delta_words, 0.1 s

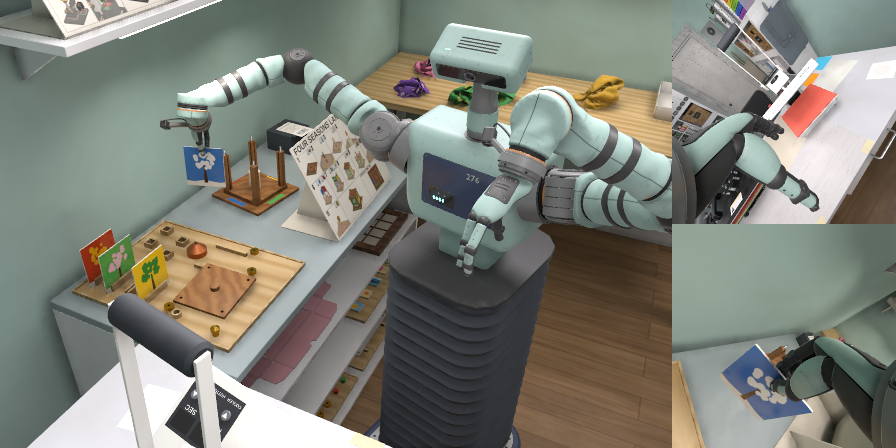R -365 781 1545, -1 100 2, 1 -2 100, 0, tips 13 33 104, 19 45 105, 4 43 105. L 210 524 726, 0 100 0, 66 0 75, 81, tips 13 10 103, 18 -89 104, 3 -90 105. Base. Camera 1036, 0 55 83, 100 0 0

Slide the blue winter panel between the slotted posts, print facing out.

R right 28 up 17 away 52 tipaway 1 cw 15 tipright 1t501512495i499494498m500493496 L right 0 tipaway 0 B500500500
